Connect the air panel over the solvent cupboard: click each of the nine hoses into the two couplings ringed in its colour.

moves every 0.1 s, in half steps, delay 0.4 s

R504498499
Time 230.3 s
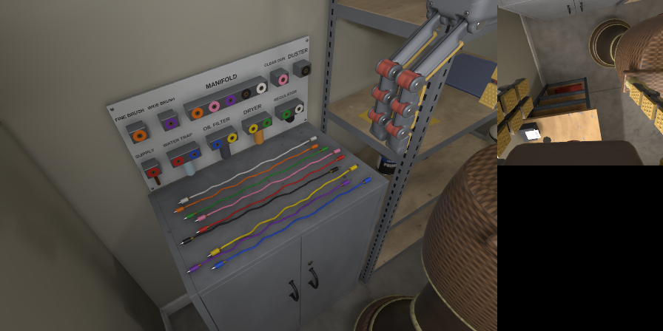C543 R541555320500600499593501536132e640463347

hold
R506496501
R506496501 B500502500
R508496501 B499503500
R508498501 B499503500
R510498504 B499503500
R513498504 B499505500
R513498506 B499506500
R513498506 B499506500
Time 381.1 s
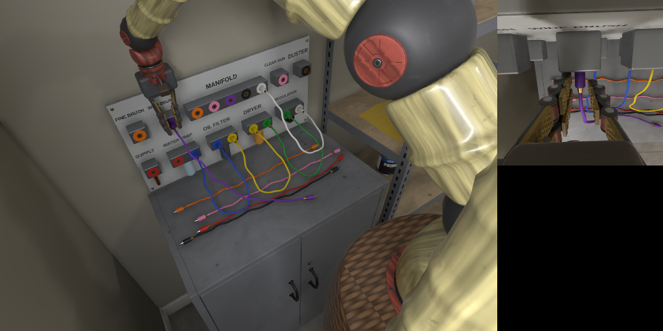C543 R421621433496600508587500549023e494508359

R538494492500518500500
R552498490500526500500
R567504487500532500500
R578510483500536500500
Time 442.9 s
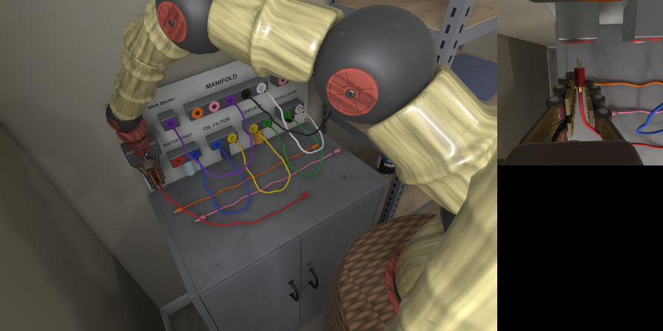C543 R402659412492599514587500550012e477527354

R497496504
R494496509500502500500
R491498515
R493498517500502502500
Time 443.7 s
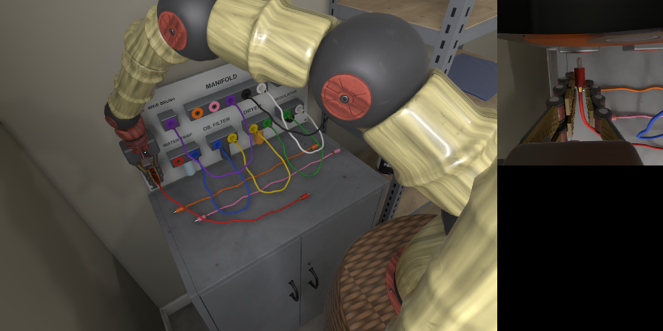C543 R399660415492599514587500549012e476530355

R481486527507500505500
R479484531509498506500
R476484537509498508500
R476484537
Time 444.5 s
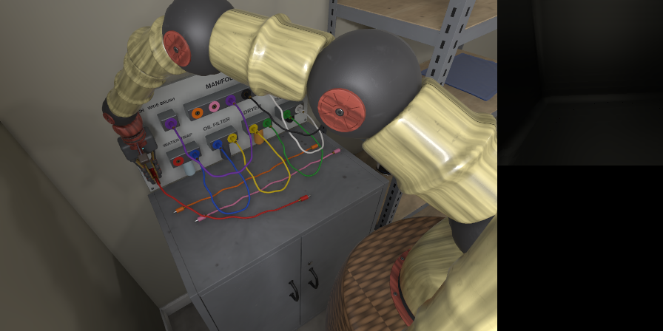C543 R397659419493599515587499549012e474536357

R502494502501500504500
R505494497
R507496495502500502500
hold
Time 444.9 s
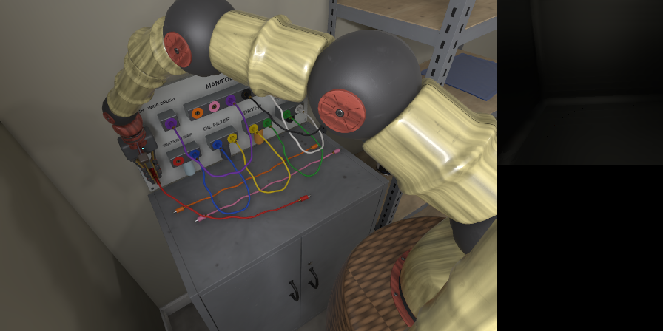C543 R397659419493599514587499549012e474536358

hold
R505496497500500500511
R502496498
hold
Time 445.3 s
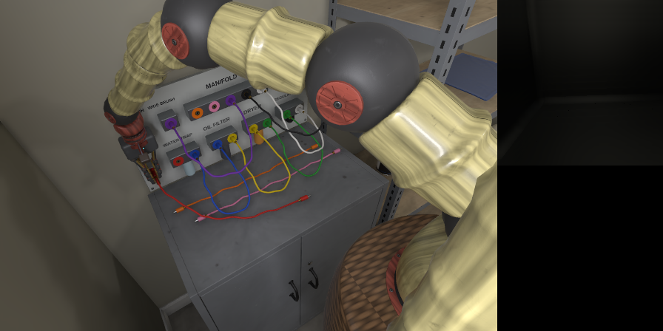C543 R397659419492599514587500549012e475533357

R502496498
hold
R504494499
R507488497
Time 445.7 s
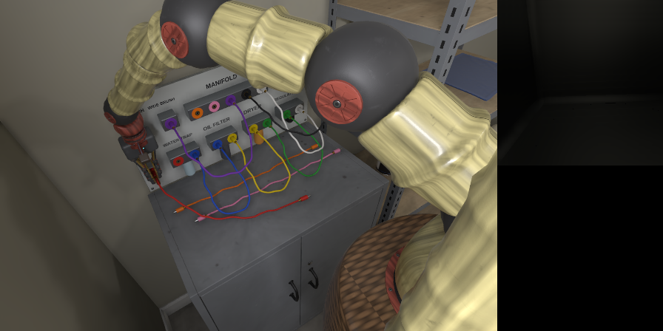C543 R397659419492599514587500549013e475533357

R507482495
R508470489
R511460486
R514458488500504500500
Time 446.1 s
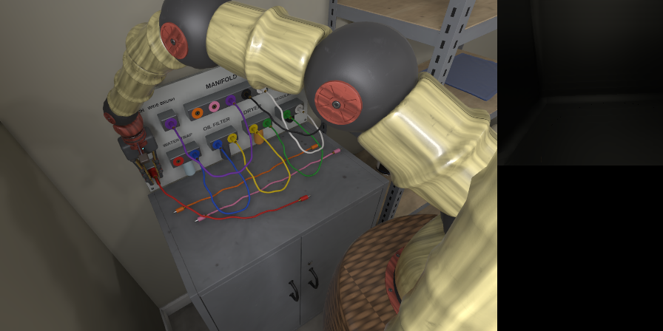C543 R397659419492599514587500549024e475533357

R519462495500508500500
R527452498500514500500
R537434498500522500500
R545412497500528502500
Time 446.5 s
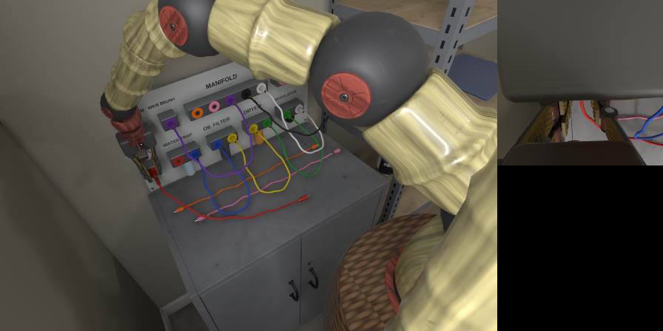C543 R399652417492599515588500548023e478526355

R553404497500530502500
R555400497500532500500
R558404495498532500500
R563418496498532500500
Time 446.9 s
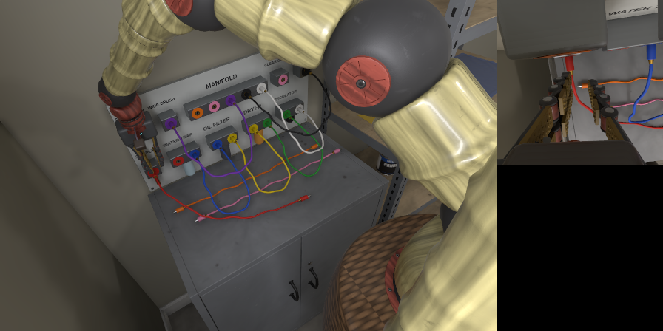C543 R405640416493599516594501535023e483515352

R575436498498532500500
R590460497498532498500
R600480496500532500500
R607500493500532500500
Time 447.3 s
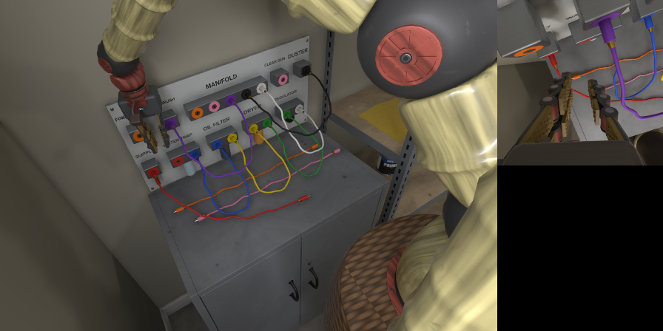C543 R417621416496599517599502513023e494501347

R609514494500532500500
R606526495500532498500
R604534495500532498500
R604538495500532500500
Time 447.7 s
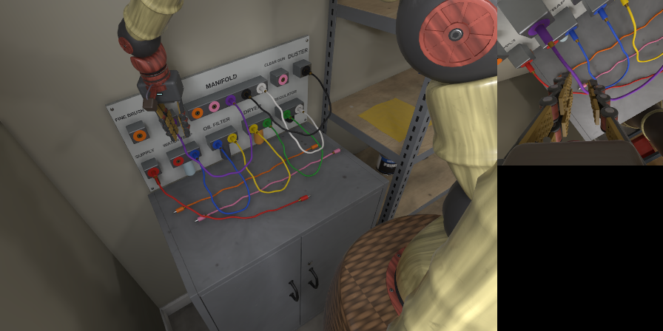C543 R434616415498599517600503492023e502493345

R605536493500532500500
R607538491500532500500
R605538493500532500500
R600542494500532500500
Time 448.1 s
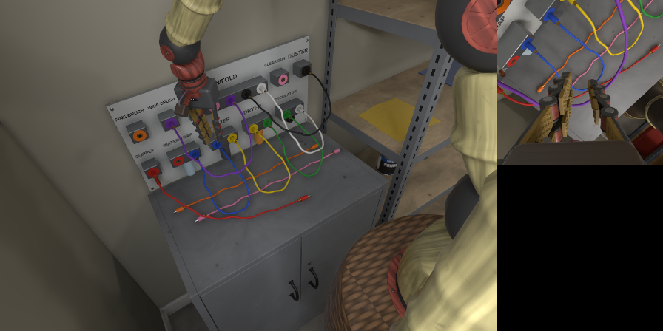C543 R459624415503599517594503466024e513488344

R596548496500532500500
R590558497500532500500
R584568496502532500500
R578574495502532498500
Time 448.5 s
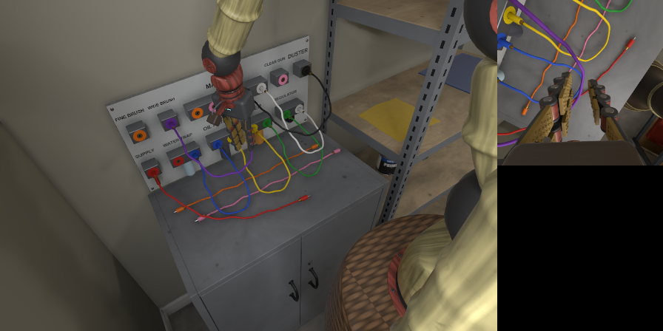C543 R478632413505599516585504448023e519487345

R574576494502532498500
R574578494502530500500
R574578496502530500500
R571578498502530500500
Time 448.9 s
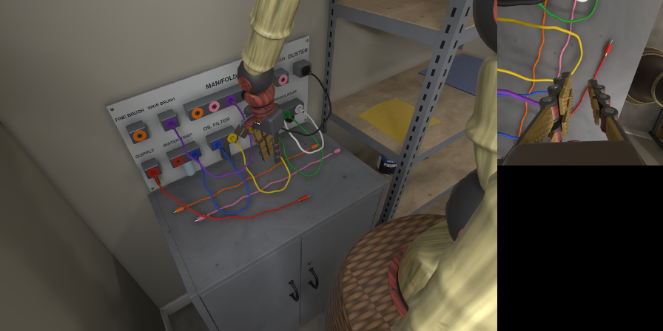C543 R498648413509599514568504427023e524492353

R565576499502526500500
R551568498502520500500
R536556500502514500500
R520538501
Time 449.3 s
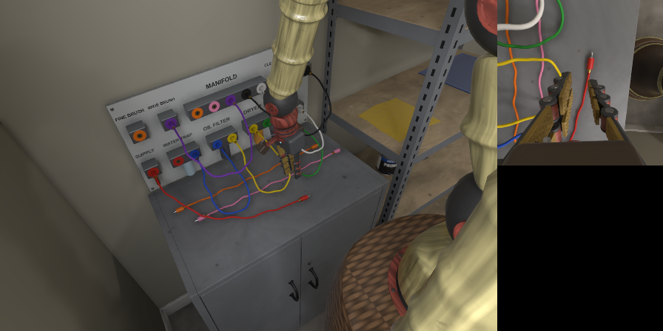C543 R511663412511599512553504415023e526500359

R510524500
R504508501
hold
R502496498500502500500
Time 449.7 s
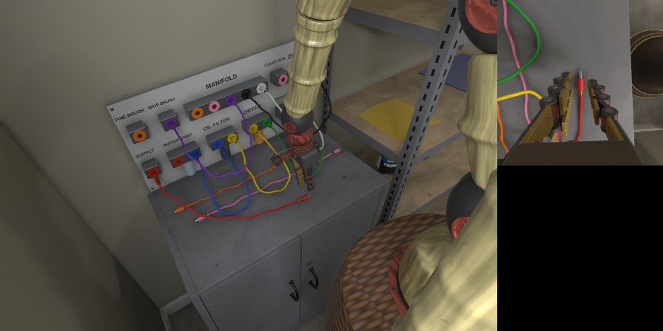C543 R521677412512599511540505409023e528511367

hold
R502498498500500500500
hold
R494506497e488512510
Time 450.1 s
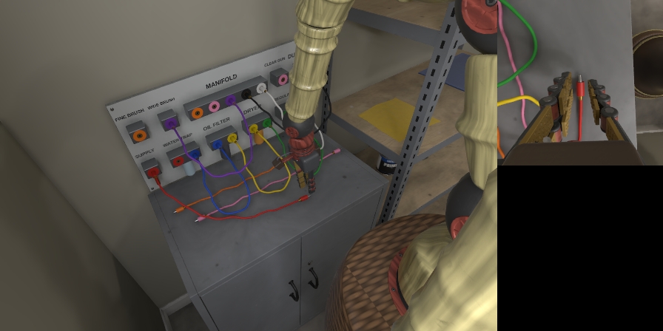C543 R521679412512599511540505409023e529514368

R485516493e480520513
R473530489500502500500e471530515
R467538489
R473538489
R487534494
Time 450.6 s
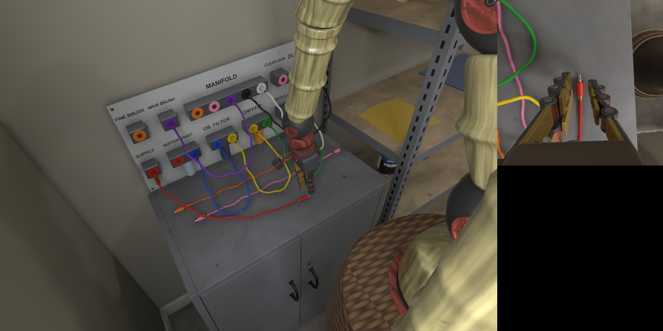C543 R520680412513599511540505408023e527515369

R499526496
R502516498
hold
R505504497500500500477
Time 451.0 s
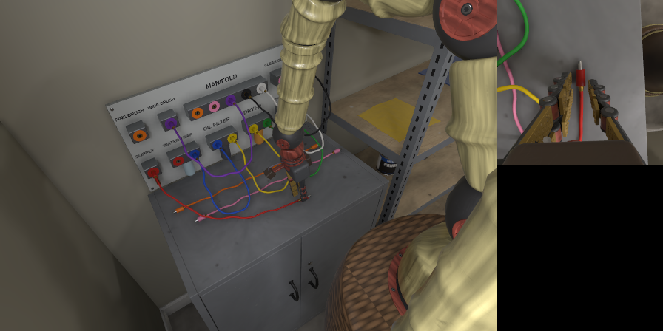C543 R514689410513599511539505408023e521523370

hold
hold
R505504497500500500500
R505504497
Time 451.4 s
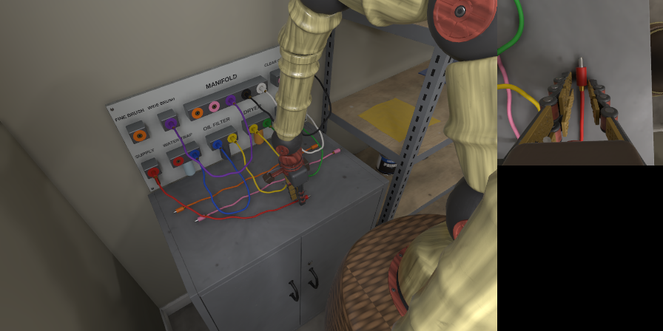C543 R514691410512599511539505408023e521524371

hold
hold
hold
hold
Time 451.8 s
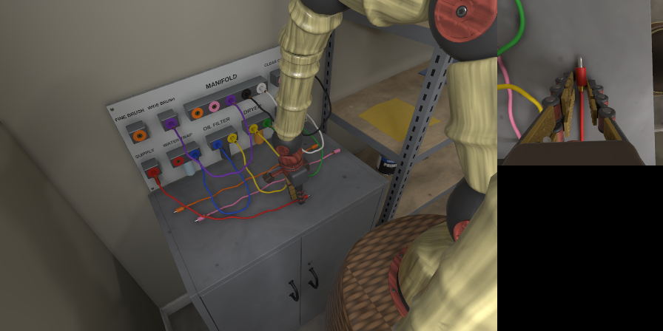C543 R513691411512599512539506408015e522524370

hold
hold
hold
R505500493
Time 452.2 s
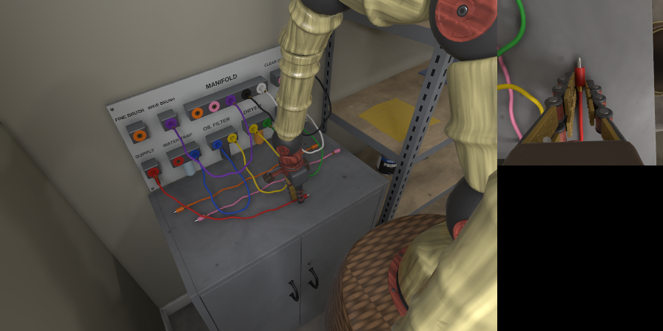C543 R513691411512599512539506408014e522524370

R505496493
R501486492498498498500
R493474493498494500500
R480462487498490500500
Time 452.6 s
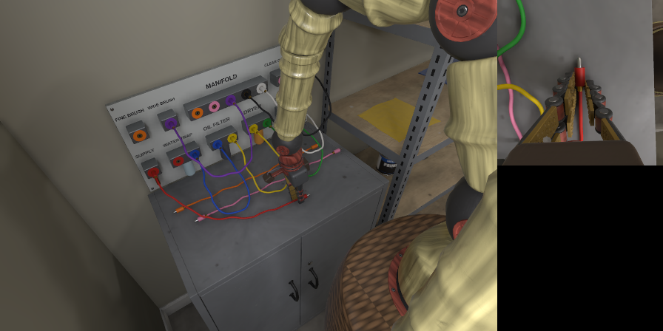C543 R513691411512599512539506408013e522524370

R469458479498484500500
R454452472496476497500
R443452464494472497500
R434452461492466497500
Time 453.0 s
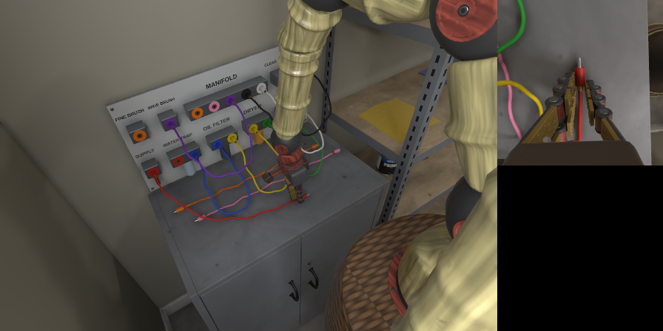C543 R513689410513599511541505409013e521522370

R430454458492464497500
R430454458494464497500
R428454458495464495500
R428452458495462495500
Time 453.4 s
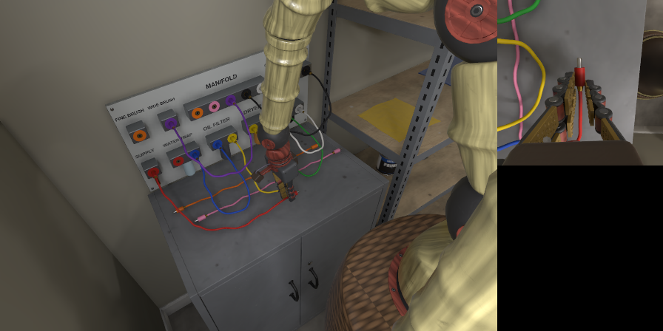C543 R501679403513599511557502418013e514512362

R428452460493462495500
R428454460495464495500
R428454460495464495500
R428452460497464495500
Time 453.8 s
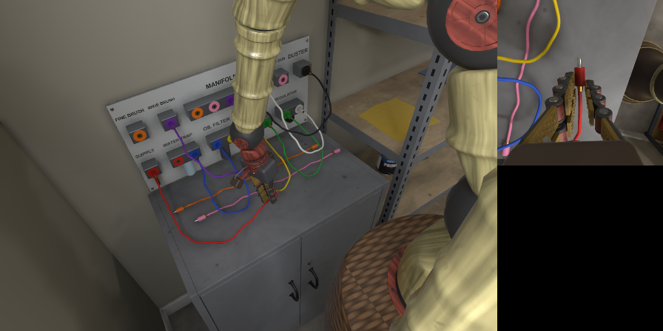C543 R485669395513598511577497436013e506505352

R428452460497464495500
R431450466497464493500
R433446477497464493500
R438440498497464493500
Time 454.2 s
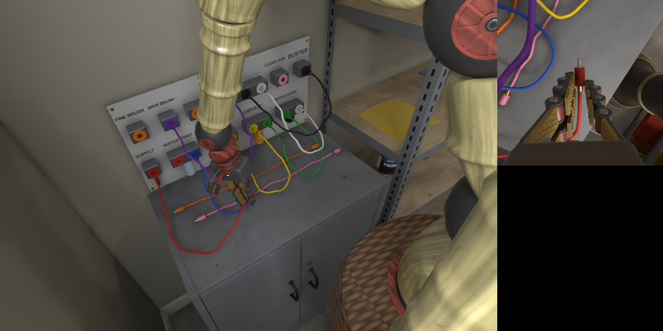C543 R471661387514598512590492456013e501502345

R443436515497466493500
R449430536499468496500
R453424551501468496500
R456420560501468494500
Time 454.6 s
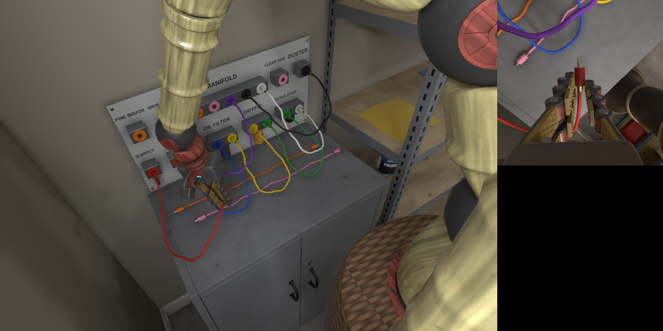C543 R454650380516598514598486485013e496497336

R455422563501468494500
R455426565501468494500
R455436565503468494500
R457460564503468494500
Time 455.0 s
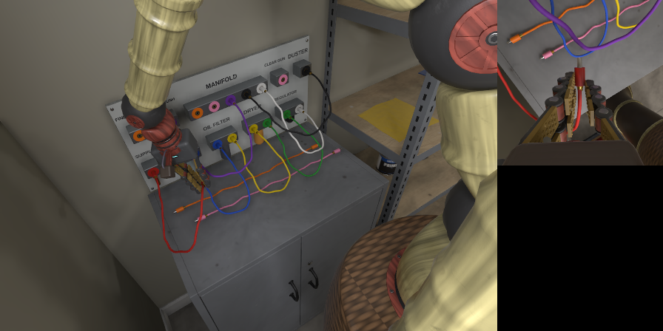C543 R443635389516597518598482509013e497494336

R462486557503472496500
R470520548504476499500
R478548537504482499500
R488578522502488498500
